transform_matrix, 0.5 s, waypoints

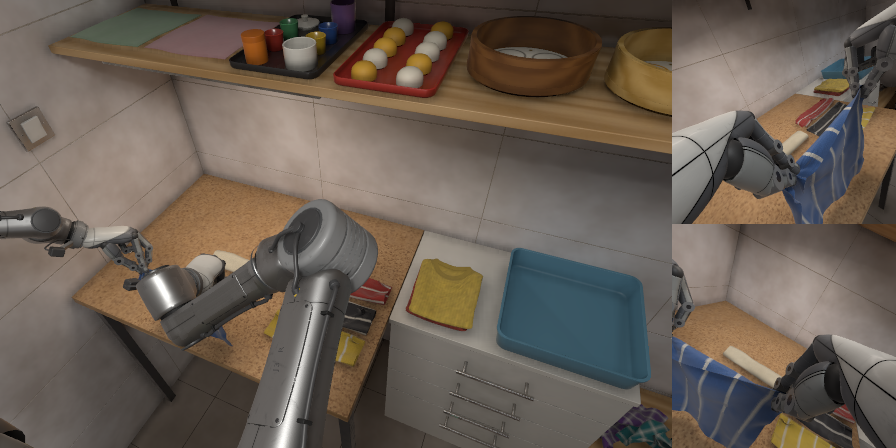R 527 199 1065, 10 20 -97, 99 10 12, 0, tips 17 45 135, 26 55 136, 5 52 135, -11 47 60. L 530 412 1044, -4 -34 -94, -89 43 -12, 0, tips 18 -46 134, 28 -54 136, 6 -58 133, -11 -47 60. Base. Camera 142 -341 1806, 64 33 -69, 41 -91 -5
right matrix: -0.122 0.987 0.103 0.527 0.975 0.100 0.198 0.199 0.185 0.124 -0.975 1.065; gripper: 0.000; thumb: 0.017 0.045 0.135; index: 0.026 0.055 0.136; middle: 0.005 0.052 0.135; ring: -0.011 0.047 0.060
left matrix: -0.449 -0.893 -0.038 0.530 -0.833 0.434 -0.343 0.412 0.323 -0.123 -0.938 1.044; gripper: 0.000; thumb: 0.018 -0.046 0.134; index: 0.028 -0.054 0.136; middle: 0.006 -0.058 0.133; ring: -0.011 -0.047 0.060
base: 0.000 0.000 0.000

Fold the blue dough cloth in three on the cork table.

right matrix: -0.122 0.987 0.101 0.525 0.977 0.102 0.188 0.199 0.176 0.121 -0.977 1.063; thumb: 0.020 0.064 0.127; index: 0.023 0.044 0.132; middle: 0.006 0.044 0.131; ring: -0.011 0.046 0.060
left matrix: -0.449 -0.893 -0.037 0.528 -0.835 0.435 -0.337 0.413 0.317 -0.121 -0.941 1.039; thumb: 0.020 -0.064 0.128; index: 0.023 -0.043 0.131; middle: 0.007 -0.055 0.132
